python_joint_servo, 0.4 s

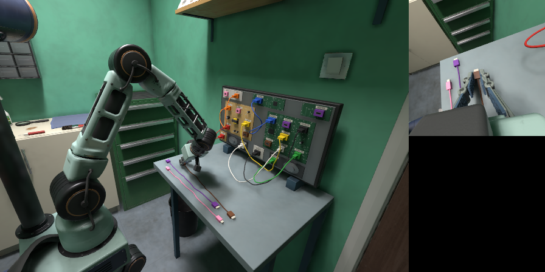R joints -1 24 -11 119 66 57 -134, 487 136 24, 16 70 -70, 97 -23 0, 17. Torso joints 146. Base. Camera -14 -516 488, 65 67 -37, 72 -69 2
arm.servo_j([-0.019, 0.422, -0.190, 2.076, 1.150, 0.999, -2.331])
arm.gripper.move(0.017)
torso.move(0.146)
base.move(0.000, 0.000, 0.000)

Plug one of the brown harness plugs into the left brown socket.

arm.servo_j([-0.052, 0.289, -0.232, 2.068, 1.063, 0.966, -2.083])
arm.gripper.move(0.000)
